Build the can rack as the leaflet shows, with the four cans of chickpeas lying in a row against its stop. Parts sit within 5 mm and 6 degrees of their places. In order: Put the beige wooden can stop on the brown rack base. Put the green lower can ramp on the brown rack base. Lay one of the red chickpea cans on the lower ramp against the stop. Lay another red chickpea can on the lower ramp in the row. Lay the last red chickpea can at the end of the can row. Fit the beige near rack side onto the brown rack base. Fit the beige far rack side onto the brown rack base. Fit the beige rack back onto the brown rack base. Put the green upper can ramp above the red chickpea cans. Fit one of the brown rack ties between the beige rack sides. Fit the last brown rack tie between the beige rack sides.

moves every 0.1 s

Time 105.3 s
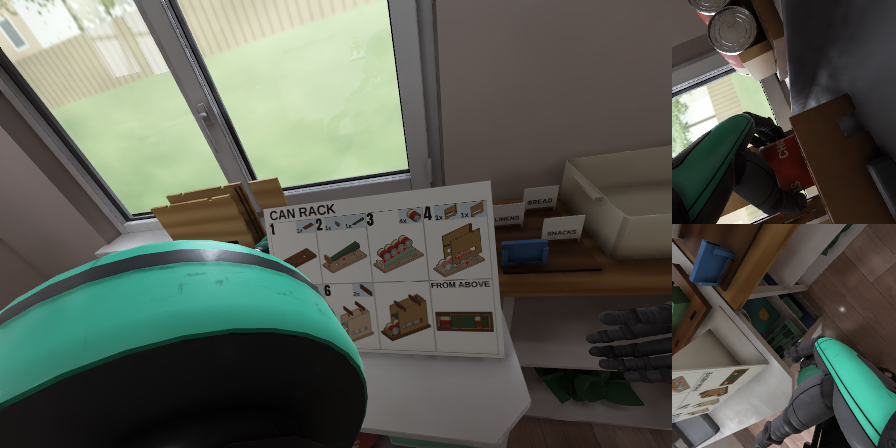C533 R564599306405521523527592528096t515488623i521606624m504606625r487607622l472604602e570576209 L427615415466534588407501463067t515497624i521414625m504414626r488414622l473422609e420592282 E563527

Li500505500r500505500l500505500
Lt501492500m500503499r500506500l500495500
Lt501482500i500508500m500506500
Lt501475498i499512499m500507499
hold
Lt501475498i499514499m500507499r500504499l500502500
Lt501476498
hold
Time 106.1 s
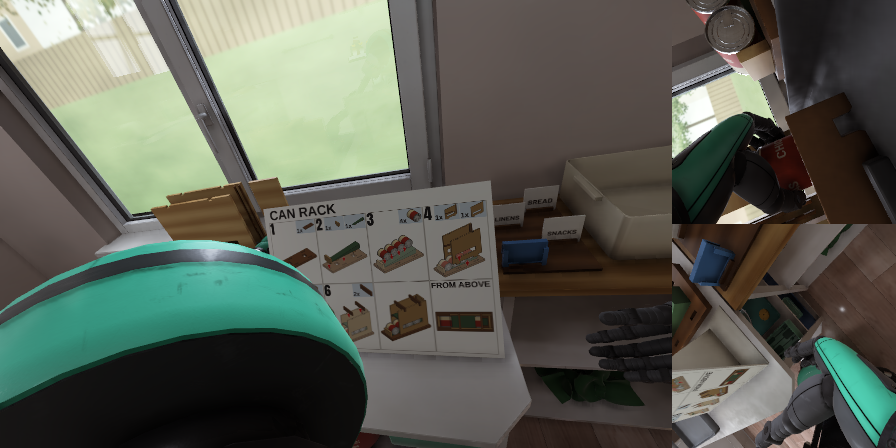C533 R564599306405521523527592528096t515488623i521606624m504606625r487607622l472604602e570576209 L427615415466534587407501463062t515494625i521416625m503417625r487417621l473420609e420592282 E563527

L500499500500500500500i500514499
hold
hold
L501492499499500499500
L501484498498500499500
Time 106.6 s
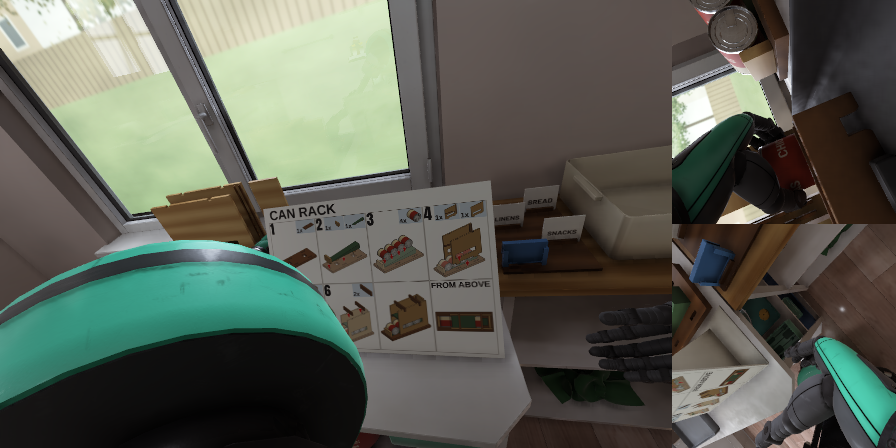C533 R564599306405521523527592527096t515488623i521606624m504606625r487607622l472604602e570576209 L428613415466536587407501463062t516494625i521416625m504417625r487418621l473420609e420592282 E563527

L503474497496501497500
L506467494494501494500
L511460492491501491500
L514457490488500488500t498475497m501506499
L517458491488499486500
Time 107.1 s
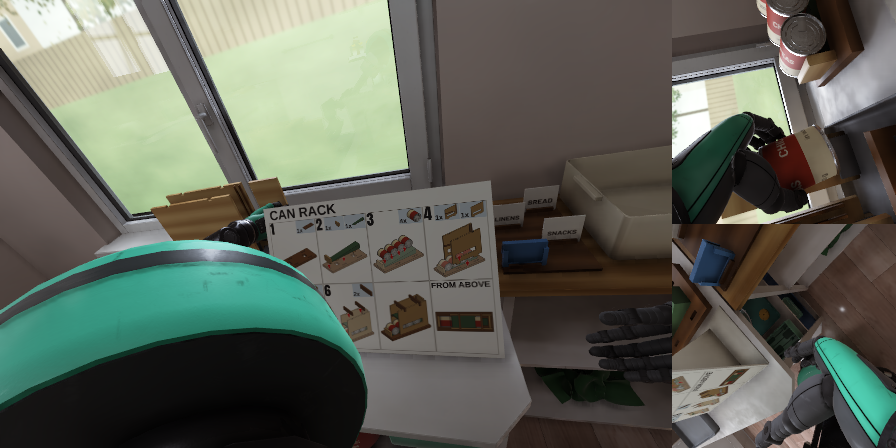C533 R564599306405521523527592528096t515488623i521606624m504606625r487607622l472604602e570576209 L433595411473553581407509463062t516494625i521416625m504417625r487418621l473420609e415587283 E563527

L519462492488498486500
L519469495488496486500
L518475496488494487500
L518480498487493487500
L517483498487492487500t498476497
